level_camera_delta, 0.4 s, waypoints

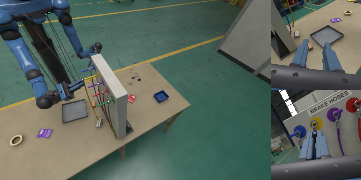R -260 531 460, 85 -32 41, 50 28 -82, 9. L -343 752 875, -16 30 -94, -91 32 26, 34. Base. Camera 1022, 6 78 63, 100 -8 0

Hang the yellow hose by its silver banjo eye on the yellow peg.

R524499514500500500491 L500500500 B500500500
